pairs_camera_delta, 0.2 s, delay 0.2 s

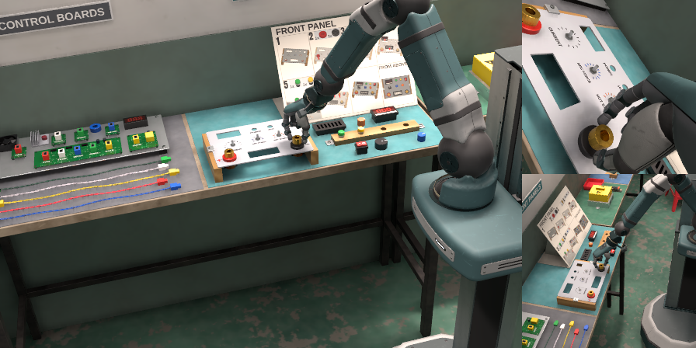R 100 -100 1993, 6 83 55, -62 -40 68, 14, tips 7 28 124, 23 68 125, 7 45 69. Base. Camera 1117, -6 -83 -56

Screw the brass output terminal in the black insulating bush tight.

position x=+0 y=+0 z=+0 rotation rx=+0.0 ry=+0.1 rz=+0.0 grip=-14 thumb thumb_x=+1 thumb_y=+18 thumb_z=-2 index index_x=+2 index_y=-17 index_z=-3 middle middle_x=+0 middle_y=+0 middle_z=-1 | base forward=+0 left=+0 turn_left=+0.0
